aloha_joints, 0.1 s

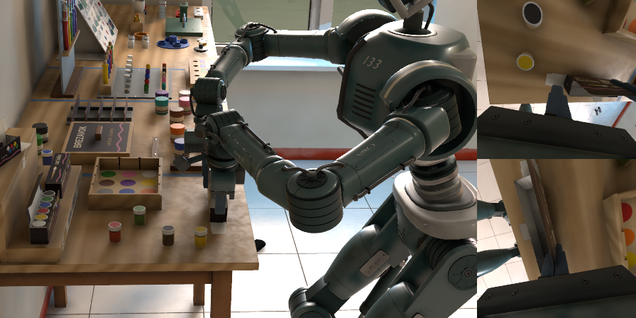R joints 81 39 -94 107 85 -71 -21, 428 -93 35, 0 22 -98, 100 -3 0, 0. L joints 71 39 -78 110 82 -79 67, 414 75 58, 0 -28 -96, -4 -96 28, 0. Torso joints 345. Base. Camera 536 1478 780, -10 -91 -40, -99 9 4
[1.235, 0.672, -1.369, 1.922, 1.423, -1.385, 1.168, 0.00, 1.420, 0.677, -1.646, 1.859, 1.489, -1.239, -0.363, 0.00, 0.345, 0.000, 0.000, 0.000]

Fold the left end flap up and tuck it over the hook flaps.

[1.188, 0.778, -1.346, 1.939, 1.481, -1.270, 1.070, 0.00, 1.391, 0.740, -1.617, 1.886, 1.510, -1.171, -0.414, 0.00, 0.344, 0.000, 0.000, 0.000]
